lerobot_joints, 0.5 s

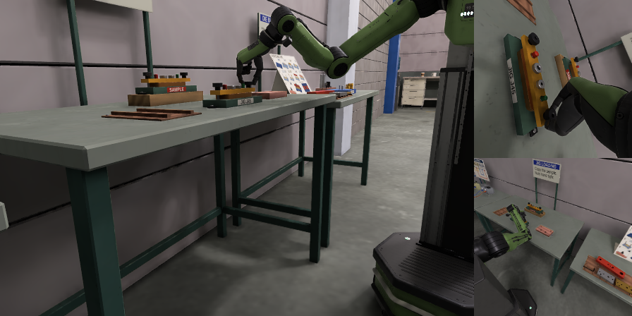R joints 33 40 87 -96 12, 530 -538 930, -27 -35 -90, 81 -59 -1, 11, tips 14 27 124, 16 63 125, 6 43 70, -10 40 62. Torso joints 648. Base. Camera 1326 275 944, -65 -72 -24, -74 68 -2
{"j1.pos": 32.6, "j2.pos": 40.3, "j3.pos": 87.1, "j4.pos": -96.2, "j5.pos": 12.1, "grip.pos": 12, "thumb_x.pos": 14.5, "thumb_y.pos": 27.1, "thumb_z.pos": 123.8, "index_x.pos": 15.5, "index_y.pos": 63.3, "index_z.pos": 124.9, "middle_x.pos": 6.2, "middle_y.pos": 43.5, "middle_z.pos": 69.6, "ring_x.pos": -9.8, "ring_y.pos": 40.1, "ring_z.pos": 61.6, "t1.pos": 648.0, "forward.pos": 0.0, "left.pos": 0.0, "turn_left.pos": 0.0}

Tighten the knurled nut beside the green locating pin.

{"j1.pos": 36.2, "j2.pos": 40.4, "j3.pos": 82.8, "j4.pos": -101.0, "j5.pos": 28.0, "grip.pos": 0, "thumb_x.pos": 20.7, "thumb_y.pos": 70.6, "thumb_z.pos": 101.8, "index_x.pos": 24.6, "index_y.pos": 21.1, "index_z.pos": 99.7, "middle_x.pos": 6.2, "middle_y.pos": 43.5, "middle_z.pos": 65.3, "ring_x.pos": -9.8, "ring_y.pos": 41.1, "ring_z.pos": 57.3, "t1.pos": 648.1, "forward.pos": 0.0, "left.pos": 0.0, "turn_left.pos": 0.0}
